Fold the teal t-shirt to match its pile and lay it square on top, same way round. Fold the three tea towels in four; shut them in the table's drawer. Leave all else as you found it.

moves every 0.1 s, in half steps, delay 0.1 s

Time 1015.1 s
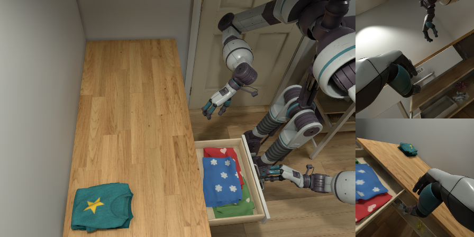C552 R555777478487599494411486457050t522523653i530593654m506593654e583738609 L623821416424564511563577491033t521469653i530416654m506415655e724716353

L492508501
L492508501
L489508501
L490508502
L492508501
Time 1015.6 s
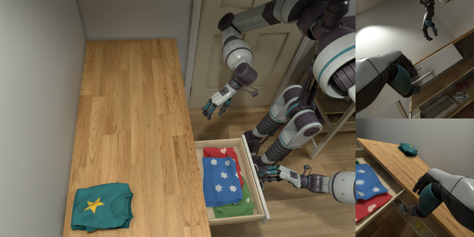C552 R555777478487599494411486457050t522523653i530593654m506593654e583738609 L620823416424564511563577491033t521469653i530416654m506415655e723719354

L492508501
L490508502
L490508502
hold
hold
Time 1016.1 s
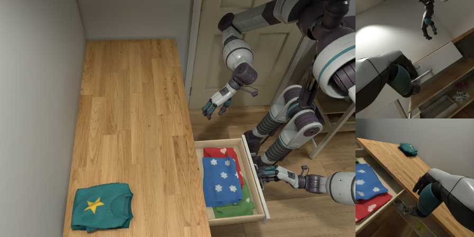C552 R556777478487599494411486457050t522523653i530593654m506593654e583738609 L618825417424564511563577491032t521469653i530416654m506417654e722721355

L496502499
hold
hold
hold
Lm500498501
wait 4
Lm500498501
hold
hold
Lt500498500i500502500m500502500
Lt500496500i500505500m500505500
Lm500506500
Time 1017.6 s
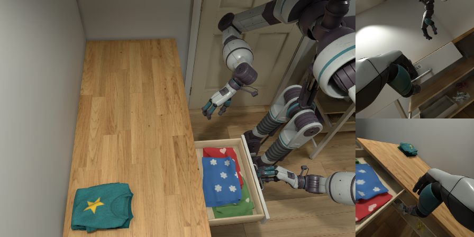C552 R556777478487599494411486457050t522523653i530593654m506593654e583738609 L618825417424564511563577491030t521468653i530417654m506417655e722721355

Lt500496500i500505500m500505500
Lt500497500i500505500m500506499
Lt500497500i500505500m500506499
Lt500497500i500505500m500505500
Lt500497500i500505500m500504500
